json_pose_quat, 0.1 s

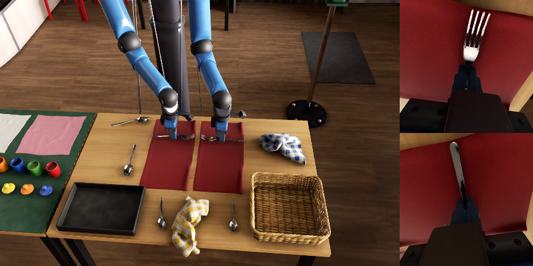R 411 156 19, 0 0 -100, -99 -12 0, 6. L 385 374 18, 0 0 -100, -99 -12 0, 7. Base. Camera 1445 548 1156, -68 -17 -72, -22 98 -3
{"right": {"position": [0.411, 0.156, 0.019], "rotation": [0.000, -0.749, 0.663, 0.001], "gripper": 0.006}, "left": {"position": [0.385, 0.374, 0.018], "rotation": [0.001, -0.748, 0.663, 0.000], "gripper": 0.007}, "base": [0.000, 0.000, 0.000]}

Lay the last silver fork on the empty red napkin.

{"right": {"rotation": [0.001, -0.749, 0.662, 0.001], "gripper": 0.027}, "left": {"position": [0.385, 0.374, 0.019], "gripper": 0.029}}
